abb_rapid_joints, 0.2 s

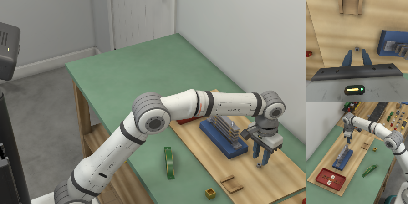R joints 14 34 68 0 78 -23, 665 -154 52, 0 0 -100, -16 99 0, 30. Torso joints 294. Base. Camera -149 -980 1154, 36 70 -62, 89 -46 -1
MoveAbsJ [14.3,34.0,67.8,0.1,78.4,-23.5], vmax, fine, tool0;
g_MoveTo 29.9;
Set_torso [294.0];
Set_base [0.0,0.0,0.0];

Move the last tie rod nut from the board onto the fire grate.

MoveAbsJ [14.3,33.8,68.1,0.0,78.1,-23.6], vmax, fine, tool0;
